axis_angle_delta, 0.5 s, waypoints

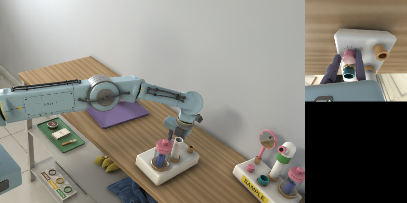R 708 -328 69, 1 0 -100, 17 -99 0, 38. Base. Camera -111 -779 818, 67 51 -53, 68 -72 17

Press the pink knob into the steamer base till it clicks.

position: 0.1 -0.2 1.5
base: 0.0 0.0 0.0
